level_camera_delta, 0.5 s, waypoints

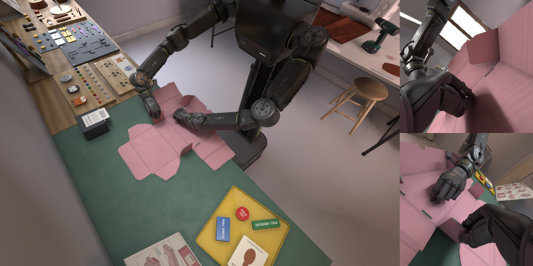R -196 790 638, -4 100 -3, 63 0 -77, 1, tips 13 30 104, 20 44 105, 5 44 105, -8 34 56, -18 33 50. L -90 836 663, -41 88 23, 62 45 -65, 0, tips 12 -38 99, 21 -41 105, 3 -39 103, -8 -35 50, -18 -34 46. Base. Camera 1629, 3 83 56, 100 -4 0

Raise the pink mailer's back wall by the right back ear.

R510492508499500501499t503529486i496488493m498484491r500500496l501500496 L500508500499500500500t495503500i499502499m500500500r500500500l501500499 B500500500
